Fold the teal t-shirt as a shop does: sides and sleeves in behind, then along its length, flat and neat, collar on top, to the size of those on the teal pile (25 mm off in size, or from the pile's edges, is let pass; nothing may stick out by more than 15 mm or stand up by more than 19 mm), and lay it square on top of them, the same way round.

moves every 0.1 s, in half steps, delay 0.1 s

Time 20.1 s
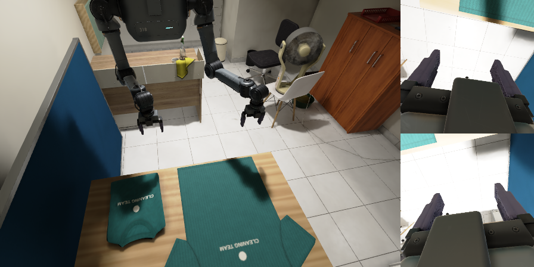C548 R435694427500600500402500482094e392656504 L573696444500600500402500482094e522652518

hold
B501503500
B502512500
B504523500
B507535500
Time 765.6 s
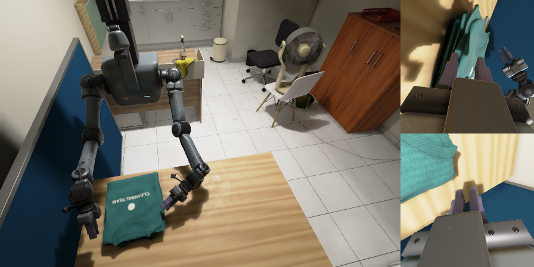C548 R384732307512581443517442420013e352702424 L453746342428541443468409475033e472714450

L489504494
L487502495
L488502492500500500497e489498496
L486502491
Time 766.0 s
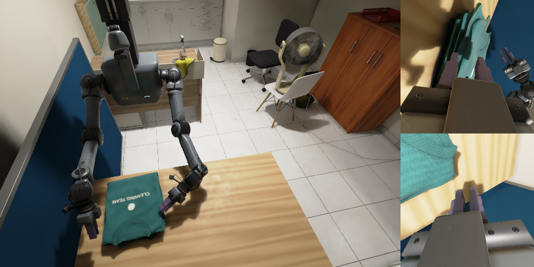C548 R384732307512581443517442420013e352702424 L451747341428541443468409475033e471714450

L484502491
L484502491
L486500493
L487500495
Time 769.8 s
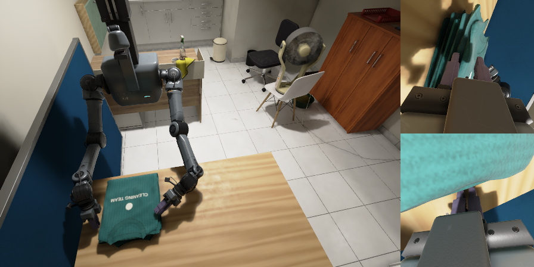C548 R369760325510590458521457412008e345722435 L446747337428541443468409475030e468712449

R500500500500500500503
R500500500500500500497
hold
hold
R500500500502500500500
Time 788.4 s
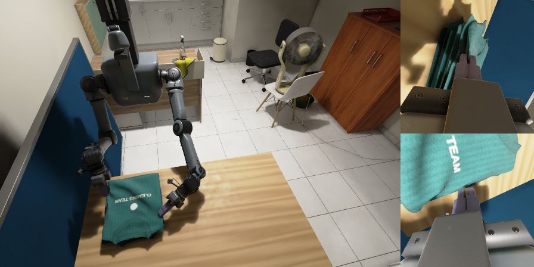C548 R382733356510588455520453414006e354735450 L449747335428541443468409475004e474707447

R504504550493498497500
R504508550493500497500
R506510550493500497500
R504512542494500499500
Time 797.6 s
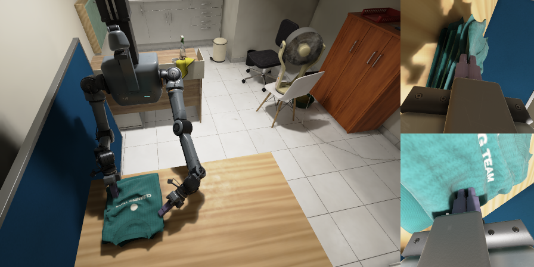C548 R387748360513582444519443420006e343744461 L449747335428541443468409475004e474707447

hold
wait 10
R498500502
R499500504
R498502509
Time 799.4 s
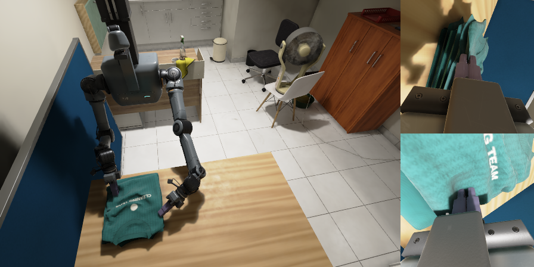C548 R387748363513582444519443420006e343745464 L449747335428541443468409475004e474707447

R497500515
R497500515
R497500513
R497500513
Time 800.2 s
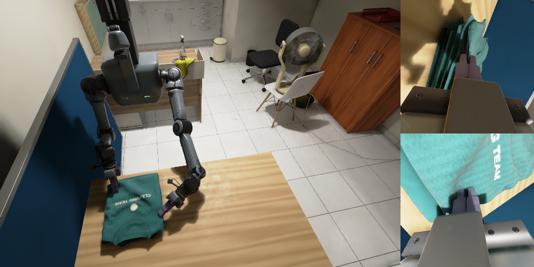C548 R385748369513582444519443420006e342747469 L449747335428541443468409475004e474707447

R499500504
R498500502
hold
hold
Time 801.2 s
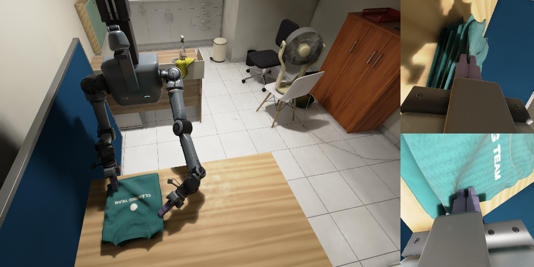C548 R385747370513582444519443420006e342747469 L449747335428541443468409475004e474707447

R502472500
R500468498
R500470498
R501474496
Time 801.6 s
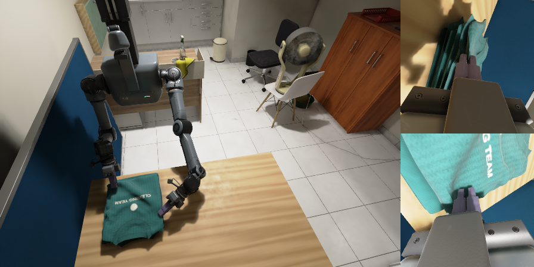C548 R385741370513582444519443420006e345746467 L449747335428541443468409475004e474707447

R503478483
R504482469
R507484454
R510484441
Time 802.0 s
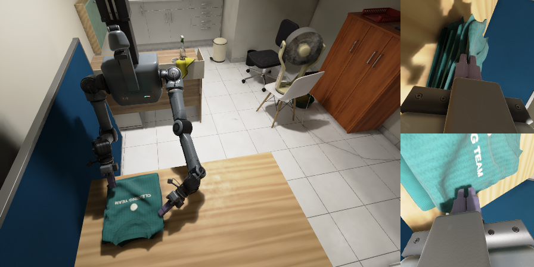C548 R385736366513582444519443420006e348744463 L449747335428541443468409475004e474707447

R510488431
R511490426
R510494429
R509496433
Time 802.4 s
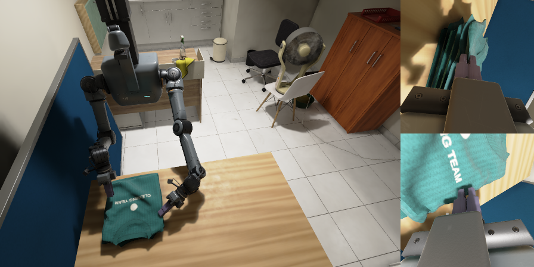C548 R388733351513582445519443420006e350737451 L449747335428541443468409475004e474707447

R510502431
R512506428
R511508426
R511512424
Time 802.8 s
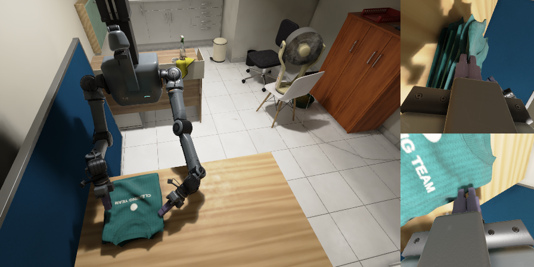C548 R390734336513582445519443420006e351727441 L449747335428541443468409475004e474707447

R510516431
R509516443e510458469
R506518460e511470482
R505520474
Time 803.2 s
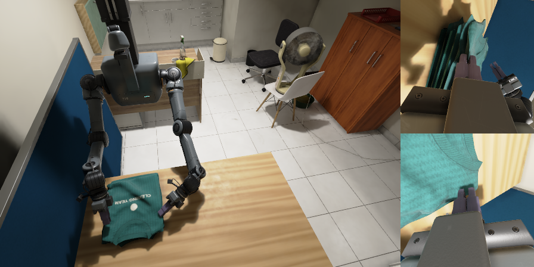C548 R392737321513582445519443420006e352716432 L449747335428541443468409475004e474708447

R502524487
R501528494
R500530498
R502530498
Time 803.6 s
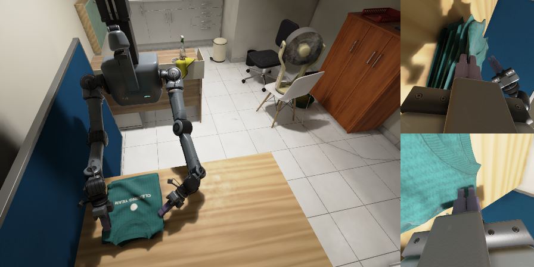C548 R392742317513582444519443420006e353713430 L449747335428541443468409475004e474707447

R502528498
R499520496
R499512496
R501506494
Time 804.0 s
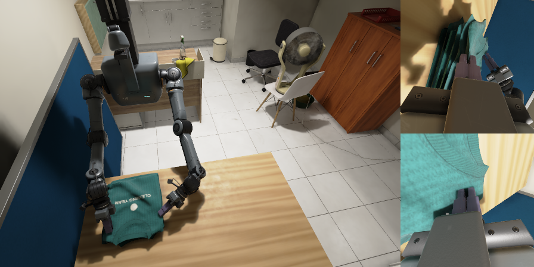C548 R393748316513582444519443420006e353714430 L449747335428541443468409475004e474707447

R502502491
R502500491
R502500491
R502502491
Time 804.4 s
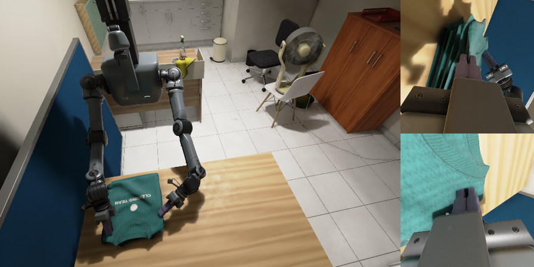C548 R393748315513582444519443420006e353712429 L449747335428541443468409475004e474707447

R503500493
R501500494
R501500494
hold
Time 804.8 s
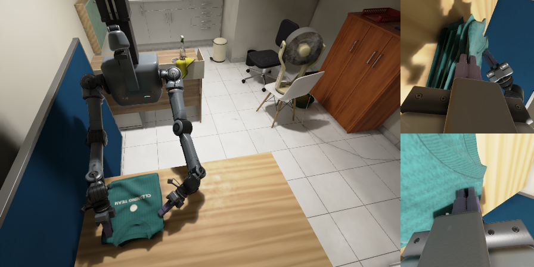C548 R393749313513582444519443420006e354710428 L449747335428541443468409475004e474707447

hold
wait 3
R500500498
R499500496 L500500498
R499500494
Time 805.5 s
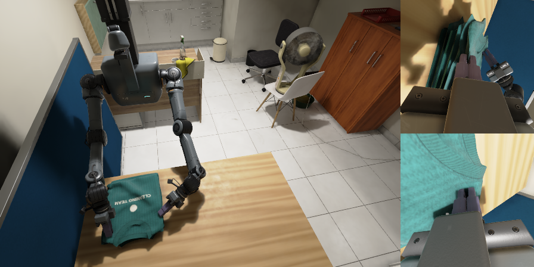C548 R393749313513582444519443420006e354709428 L449747335428541443468409475004e474707447

R499500494 L498500498
R499500494498500500500 L498500498
R498500492 L498502498
R498502492 L497500496
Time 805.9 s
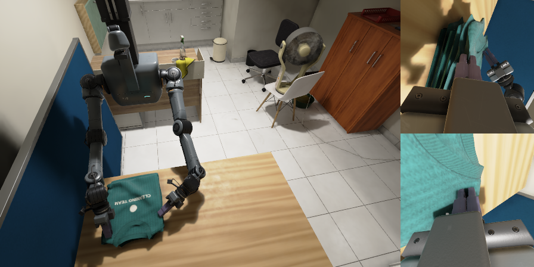C548 R393749311513582444519442421006e354708427 L449747335428541443468409475004e474707447

R498500492 L497500496
R498502492498500498500 L497500496
R498502492
R499502494 L498502498
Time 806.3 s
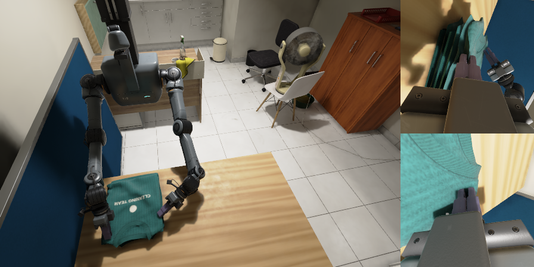C548 R393749310513581443519442421006e354706426 L448747334428541443468409475004e475706446

R499500494
R499502494 L500500498
L500500498
hold
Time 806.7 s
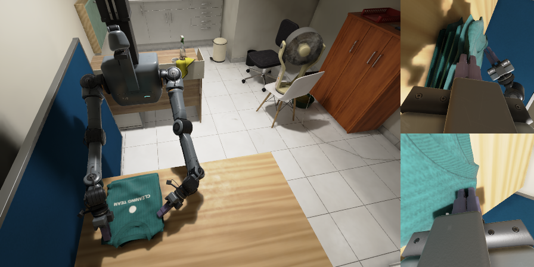C548 R392749309513581443519441421006e355704425 L448748334428541443468409475004e475706446

hold
hold
hold
hold
L500500500500500500512
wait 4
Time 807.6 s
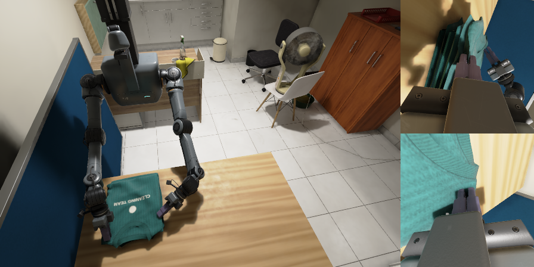C548 R392749309513581443519441421006e355704425 L448748334428541443468409475007e475706446

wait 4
R500498498 L500498500
R500496498 L498498500500500500503
R500494500 L498498498
R500490500 L500496498500500500505
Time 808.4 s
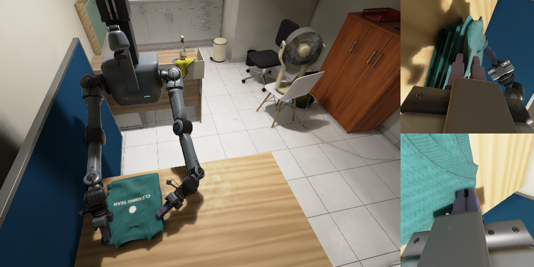C548 R392749308513581443519441421006e355704425 L448747334428541443468409475016e475706446

R500486500 L502494500
R500482500 L500494500500500500503
R500480500 L498496500
R498480500 L500498502
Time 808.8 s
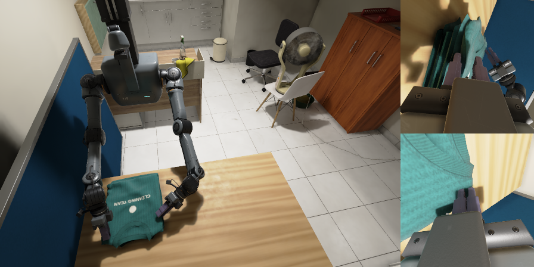C548 R392746308513581443519441421006e354704425 L448746333428541443468409475024e474706446

R500478500 L507498505
R501478504 L514498507
R498476509 L518500511
R491476514 L521500514
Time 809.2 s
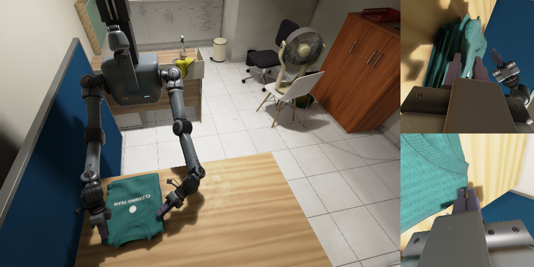C548 R392741309513581443519441421006e354704425 L449746334428541443468409475024e474707446

R482476524 L523498514502492498500
R477474535 L524496516505484495497
R470476545502500502500 L522490516507480494497
R468478552 L526484515509476492500
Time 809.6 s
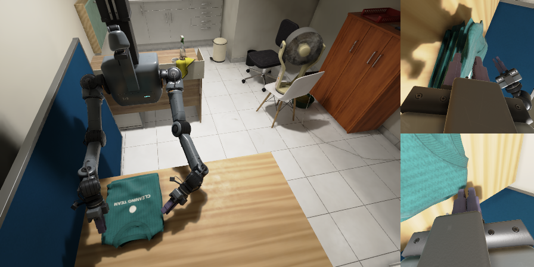C548 R389735314513581443519441421006e351711428 L455745337433543440468410471024e470714450

R474480552 L528478517509474492500
R478486553 L528474519509474492500
R484492552 L526476519511472492500
R488498551502500500500 L522476520513470493496
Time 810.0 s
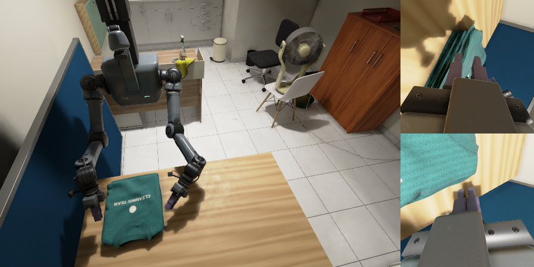C548 R383731326513581443519442421006e349721435 L461741341448551431469414459021e460722455

R490500551 L519476525515468495500
R490502549 L518478529517468494500
R492502551 L515478534517468494500
R492500551 L513478536515470493496
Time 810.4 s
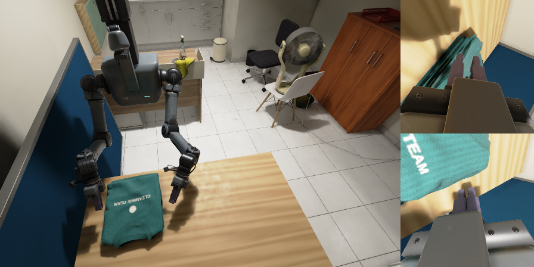C548 R380730337513582444519442421006e350729443 L465736347468561428477421443017e452728461

R492500549 L512478536515472495500
R492502542 L511480533513474495500
R495502534 L507484525511480496500
R495500526 L504488522509484496500
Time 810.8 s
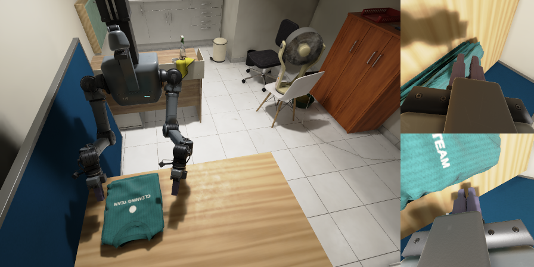C548 R378730348513582444519442420006e351735450 L468731355487570430488429431013e453733466

R496498519 L501490516506488499500
R498500513 L502496510504494499500
L501498504502498500500
R500500500 L500498500
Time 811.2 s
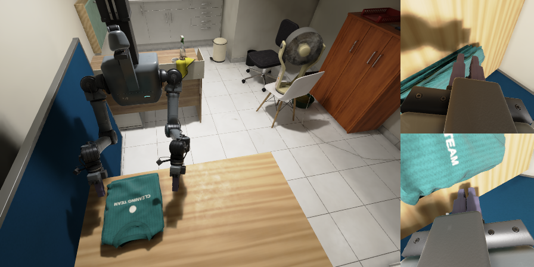C548 R378730353513582444519442420006e352738454 L469729359494574433493433426013e455735468

hold
hold
R500500502 L496498503500498500500
R501500504500500500504 L493496506502498500503
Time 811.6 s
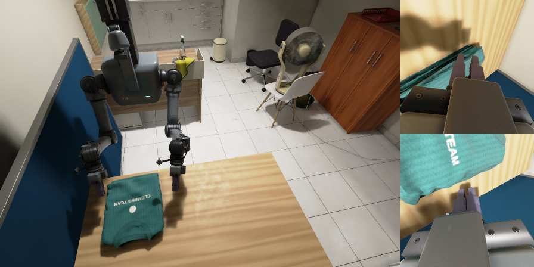C548 R378730353513582444519443420006e352738454 L469728359494574433494433426013e455735468

R502500508502500502500 L487494509502496500500
R502500512502500502507 L480492512502496500505
R503500516502500500500 L473492518504494499500
R504502520504500501508 L466492521506492501509
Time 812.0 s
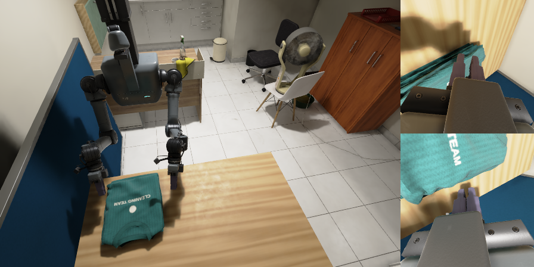C548 R378730354513582445519443420009e352738454 L466727361496575434496434425013e455735469

R504500522 L464494524506490501500
R506500521502500502504 L464494524506490501503
R506500521504500501500e502506510 L464496526506490501500
R504500522504500501504e502504510 L462496526506490501504
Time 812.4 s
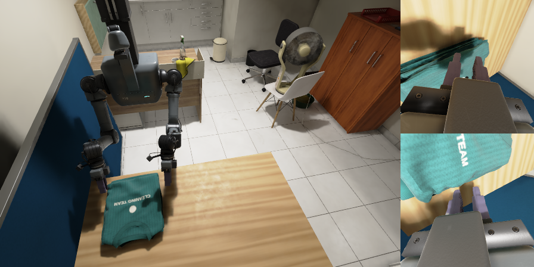C548 R379730359512584447519445419021e353739456 L458726366501578438501438422025e456737470

R504500522504500501500e504504509 L464498526506490501500
R504500522504500499504e506504509 L465498528508490500500
R504500520504500499500 L465500528508492500500
R504500520504500501503 L464502526506494501503
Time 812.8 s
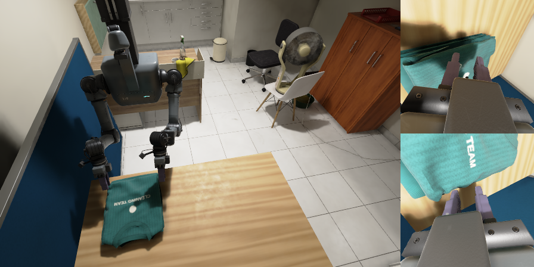C548 R380730364512585449520448417029e354740458 L450725372505581442508442419029e456738472

R504500522 L467506527506494501500
R504502522504500501500 L467508527506494501500
R504506522 L467512527506494501500
R504506520502500502504 L469516527508494500500
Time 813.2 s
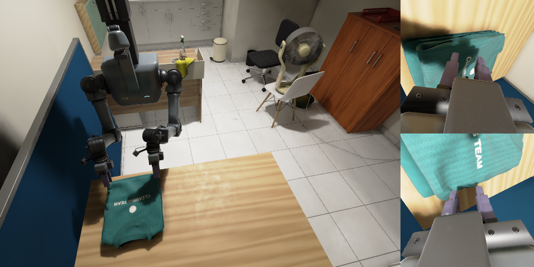C548 R381731369511587452520451415032e355741460 L442726378508584446512445417032e456738473

R504510520502500502500 L467518527509494502500
R504512520504500501500 L467520527507494503503
R502512518 L471522526506494501500
R503510516502500500503 L474522524506496501504e490508512
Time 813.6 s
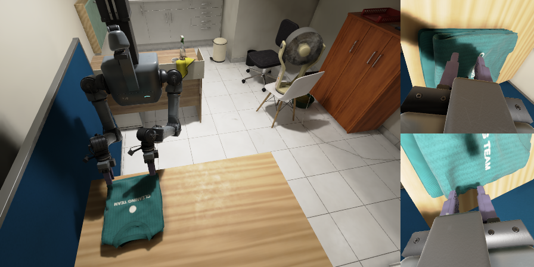C548 R382733373510588454520453414036e355742463 L435730384509587451517450415032e455740475

R503508514502500500500 L477518519504496501500
R502508510 L481514516504496501500
R502506508502500500500 L488512511
L493508507
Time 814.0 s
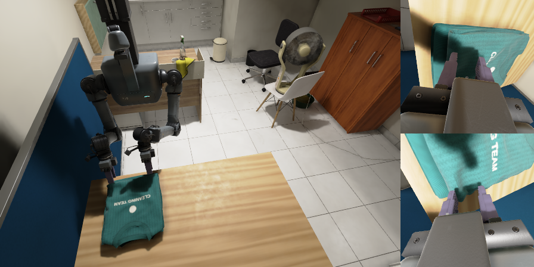C548 R382735376510589455520454414039e355744466 L430734389511589455520454414036e454741477

R500500502
L498500500
hold
hold
